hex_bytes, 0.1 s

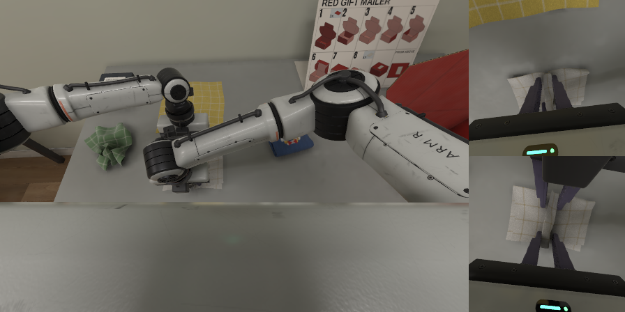R -128 550 203, -2 98 21, 100 0 6, 25. L -133 550 284, 1 98 -20, 100 0 6, 25. Base. Head 0 62. Camera 566, 0 88 47, 100 0 0

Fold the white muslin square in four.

800800800800800800CDD7FB8018018017F4800CD8800800800800800
